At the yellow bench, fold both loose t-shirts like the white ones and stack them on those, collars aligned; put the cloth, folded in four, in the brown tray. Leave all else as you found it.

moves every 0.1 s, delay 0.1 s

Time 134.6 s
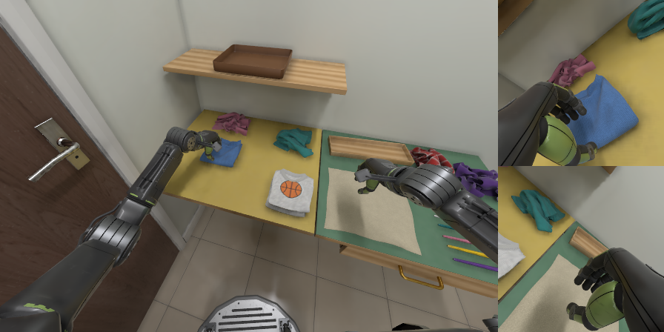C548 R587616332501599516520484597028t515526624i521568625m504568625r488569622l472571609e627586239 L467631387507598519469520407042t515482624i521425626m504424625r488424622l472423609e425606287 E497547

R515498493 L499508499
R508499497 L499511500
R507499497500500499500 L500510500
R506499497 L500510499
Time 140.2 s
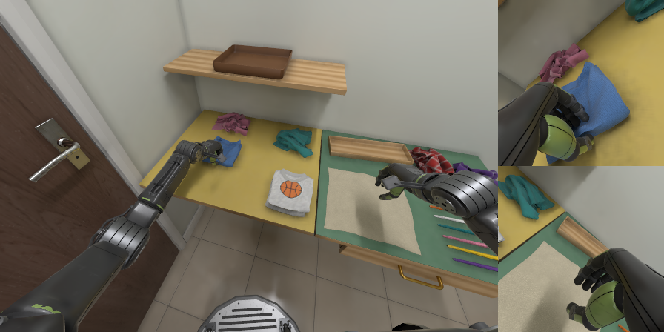C548 R598616327503599515521484596028t515526624i521568625m504568625r488569622l472571609e626588229 L467645390506598520471521407017t515470625i521438626m504436625r488437622l472437609e430608287 E497547

L500501501t500495500i500507499m500505500r500505500l500505500
L500501501t500494500i500507499m500505500r500505500l500505500
L500501501t500494500i500507500m500505500r500505500l501505500
L500501501t500493500i500506500m500505500r500505500l501505500
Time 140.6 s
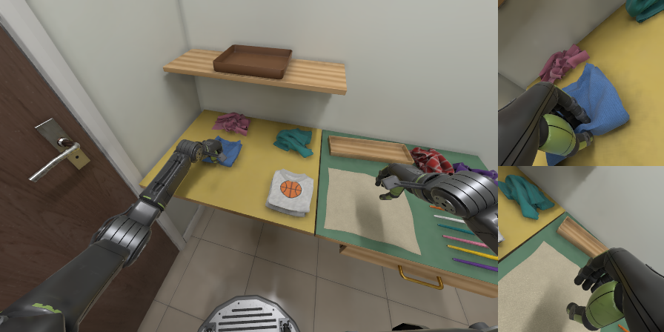C548 R598616327503599515521484596028t515526624i521568625m504568625r488569622l472571609e626588229 L468645391506598520471521407007t515465625i521444626m504442625r488443622l472443609e430607288 E497547

Lt500492499i500508498m500506499r500505500l500505500
Lt500490499i499508498m500506500r500506500l500505500
Lt500495499i499505499m500506500r500506500l500504500
Li499504499m500506500r500505500
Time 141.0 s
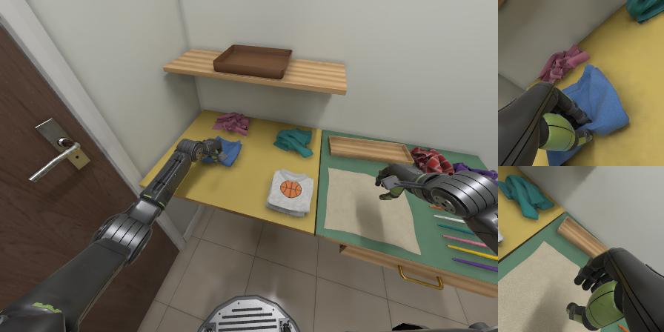C548 R598616327503599515521484596028t515526624i521568625m504568625r488569622l472571609e626588230 L468645392506598520471521407002t515464626i522447626m504447626r487449622l472449609e431606289 E497547

Lt500492498m501502499
Lt501484496i499507498m501503498
Lt501477493i499511496m501504497
Lt502474491i499513495m500506497
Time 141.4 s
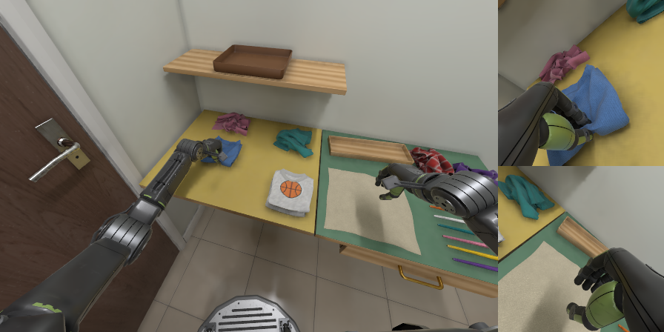C548 R598616327503599515521484596028t515526624i521568625m504568625r488569622l472571609e626588230 L468644392506598520471521407000t515463626i521447626m504448626r487452622l472451609e431606289 E497547

Lr500501499
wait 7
L499493500
L499483501
L499477502
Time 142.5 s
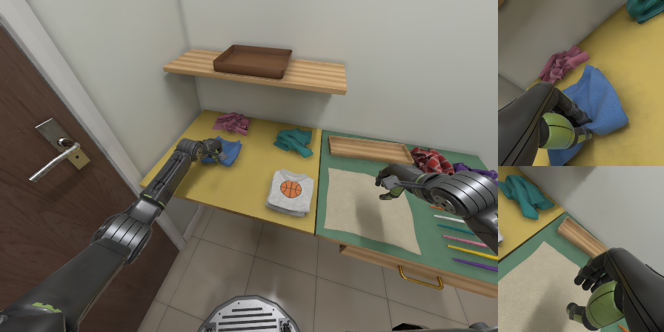C548 R598616327503599515521484596028t515526624i521568625m504568625r488569622l472571609e626588229 L468644392506598520471521407000t516461626i522447627m503448626r487453622l472451609e431606289 E497547

L500475502500500500500
L501475502499500500500
L501476503497500501500
L501476503497500501500
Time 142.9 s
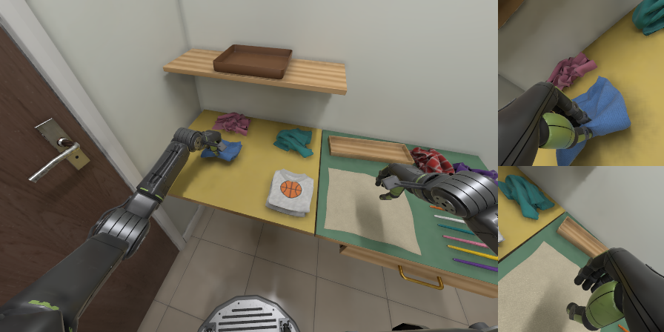C548 R598616327503599515521484596028t515526624i521568625m504568625r488569622l472571609e626588229 L468634393506598519471520407000t516461626i523447627m503448626r487453621l472451609e430603291 E497547

L500476503497500501500
L500476503497500501500
L501476503497500501500
L501476502497500501500
